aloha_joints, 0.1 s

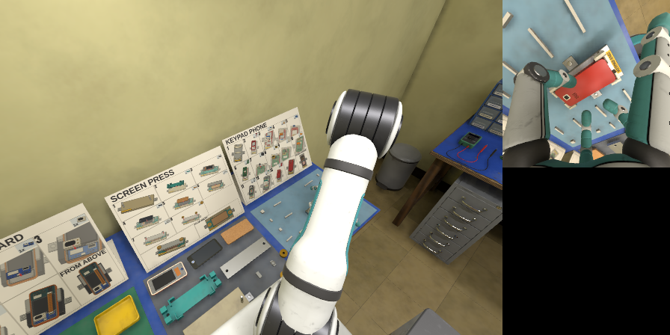R joints 62 37 108 0 35 -153, 299 -452 61, 0 0 -100, -2 100 0, 58, tips 0 -37 138, 111 -36 131, 22 30 138, -21 30 138, -113 -36 129. Torso joints 740. Base. Camera 8 134 850, 58 -43 -69, -60 -80 0
[1.085, 0.652, 1.879, 0.000, 0.609, -2.674, 0.36, 0.000, -0.037, 0.138, 0.111, -0.036, 0.131, 0.022, 0.030, 0.138, -0.021, 0.030, 0.138, -0.113, -0.036, 0.129, 0.740, 0.000, 0.000, 0.000]

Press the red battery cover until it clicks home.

[1.102, 0.562, 1.953, 0.000, 0.623, -2.690, 0.45, 0.000, -0.045, 0.146, 0.112, -0.036, 0.129, 0.027, 0.037, 0.146, -0.026, 0.037, 0.146, -0.112, -0.036, 0.130, 0.740, 0.000, 0.000, 0.000]
